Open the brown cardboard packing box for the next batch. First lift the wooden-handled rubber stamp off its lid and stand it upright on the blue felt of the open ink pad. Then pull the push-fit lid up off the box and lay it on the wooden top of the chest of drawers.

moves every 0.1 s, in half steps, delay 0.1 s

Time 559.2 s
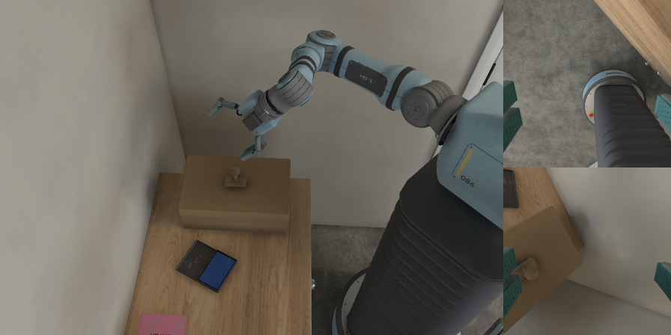C555 R481728437435575509441442557120e541704485 L565758271500600500435500576120e609719308

R509604519441598482500
R515600521450594484500
R519594522459590485500
R521582522466582487500
R521572520472572490500
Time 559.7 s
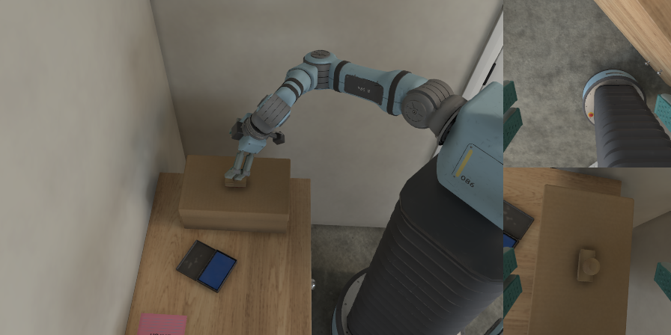C555 R483754442457589515507487599120e541717482 L566758271500600500435500576120e609719308

R522562516479562492500
R519548513485552494500
R516534510491538495500
R511522507495524497500
R505510503
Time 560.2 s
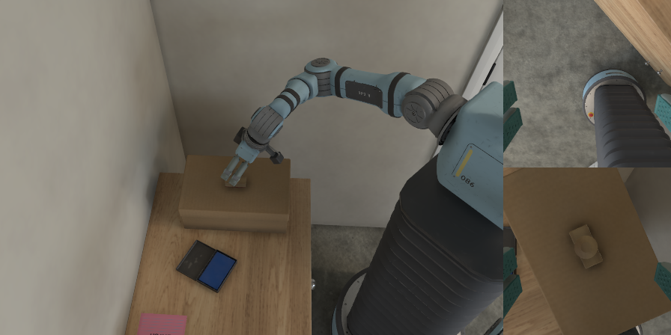C555 R488768446470594518551500586120e542723481 L566758271500600500435500576120e609719308

R502502501498504499500
R502498501500500500500
hold
R500500500500500500460
R494512500500500500460
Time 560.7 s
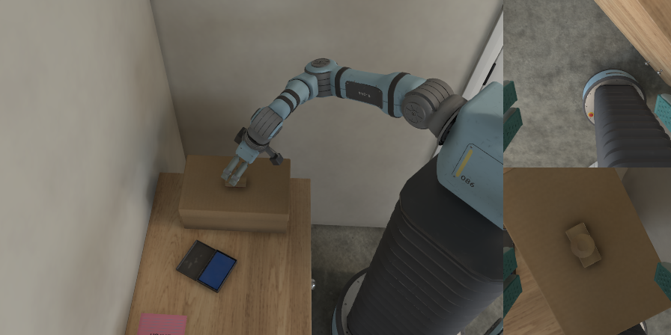C555 R488768446471594518553500585120e543724481 L566758271500600500435500576120e609719308

R485528502500500500460
R480540505500500500460
R479544507500500500460
R486538507500498500473
R490532506
